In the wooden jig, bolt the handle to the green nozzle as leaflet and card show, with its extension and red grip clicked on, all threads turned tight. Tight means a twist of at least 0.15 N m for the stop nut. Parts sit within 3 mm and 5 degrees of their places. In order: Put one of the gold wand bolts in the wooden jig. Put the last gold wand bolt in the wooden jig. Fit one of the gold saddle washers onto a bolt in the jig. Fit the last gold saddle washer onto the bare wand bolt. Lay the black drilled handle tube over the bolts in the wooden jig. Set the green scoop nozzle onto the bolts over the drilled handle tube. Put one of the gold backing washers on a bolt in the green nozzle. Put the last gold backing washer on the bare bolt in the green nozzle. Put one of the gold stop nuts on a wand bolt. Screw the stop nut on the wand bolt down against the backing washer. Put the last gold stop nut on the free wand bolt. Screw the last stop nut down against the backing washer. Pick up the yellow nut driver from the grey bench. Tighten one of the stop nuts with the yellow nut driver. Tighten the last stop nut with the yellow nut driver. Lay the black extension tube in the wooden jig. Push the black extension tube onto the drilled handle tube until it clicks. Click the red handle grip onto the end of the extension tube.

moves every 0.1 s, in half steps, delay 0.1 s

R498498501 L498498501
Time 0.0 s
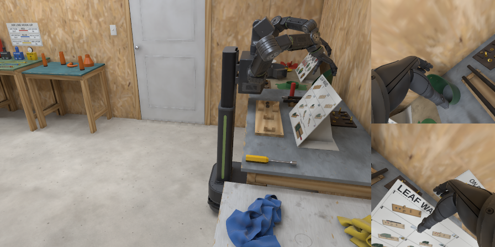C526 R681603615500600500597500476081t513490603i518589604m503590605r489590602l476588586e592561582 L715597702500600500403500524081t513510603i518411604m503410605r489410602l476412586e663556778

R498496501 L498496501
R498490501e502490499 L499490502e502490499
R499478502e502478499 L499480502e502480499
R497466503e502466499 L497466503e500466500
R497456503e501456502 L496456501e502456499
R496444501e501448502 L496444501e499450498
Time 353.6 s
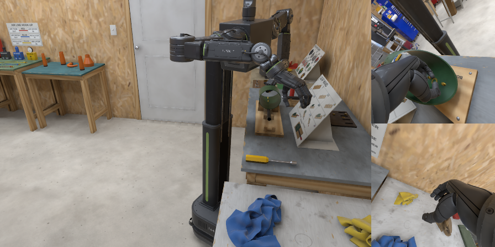C526 R585585462516598487577479439045t512511605i518567605m503568605r489568602l477570592e491546511 L630655682499600500576500565005t514474591i515451592m505463556r492465550l482466545e651540713

hold
L498500501499500498500
L498500501
hold
hold
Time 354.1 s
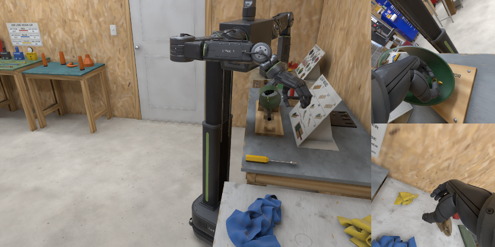C526 R585585462516598487577479439045t512511605i518567605m503568605r489568602l477570592e491546511 L630658682500600500576500565005t514474591i515451592m505463556r492465550l482466545e652543713

hold
hold
hold
L500500500
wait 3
L498502501
L496506500503500501500
L494510501505500502500
L496512502
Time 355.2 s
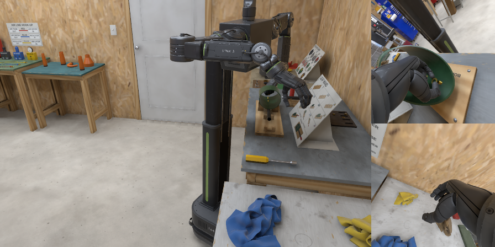C526 R585585462516598487577479439045t512511605i518567605m503568605r489568602l477570592e491546511 L630658682500600500576500565005t514474591i515451592m505463556r492465550l482466545e653543713

L498512501
L498512501
L498512501
L498512501
L499514503
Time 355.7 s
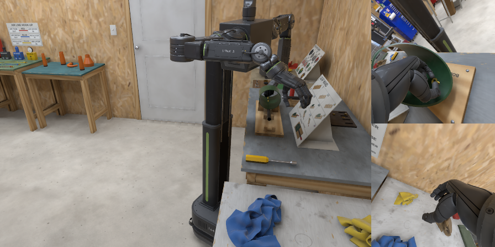C526 R585585462516598487577479439045t512511605i518567605m503568605r489568602l477570592e491546511 L629661682499600503576499565005t514474591i515451592m505463556r492465550l482466545e654546712

L499514503
L500514500
L500512500
L498510501
hold
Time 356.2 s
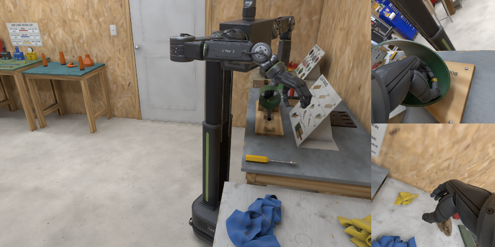C526 R585585462516598487577479439045t512511605i518567605m503568605r489568602l477570592e491546511 L629664682499600502576499565005t514474591i515451592m505463556r492465550l482466545e655549712

L498500501
hold
hold
hold
hold
hold
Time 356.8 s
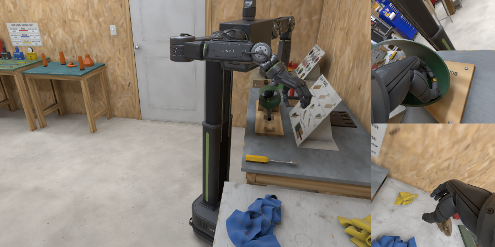C526 R585585462516598487577479439045t512511605i518567605m503568605r489568602l477570592e491546511 L629664682499600503576499565005t514475591i515451591m505463556r492465550l482466545e655549711

L499500503t501498499i500502499
Lt500499500i500501500
Lt500501500i500499500
Lt500502500i500498500
Lt500503500i500497500
Lt500503500i500496500
